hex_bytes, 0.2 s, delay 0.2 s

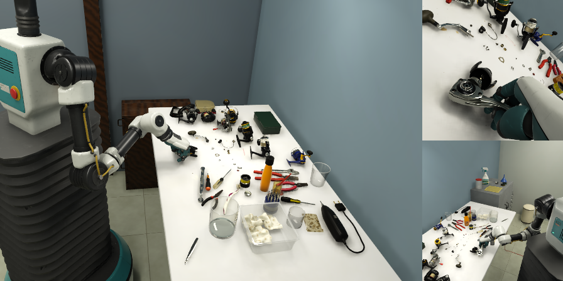R -69 861 1228, 2 100 1, 96 -2 29, 0, tips 17 65 112, 24 63 125, 5 44 119, -10 43 56, -22 42 51. Camera 877, 4 53 85, 100 -8 0

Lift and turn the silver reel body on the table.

7E98417ED7E37F97FEFFF800800800800800800800800800800800800800800800
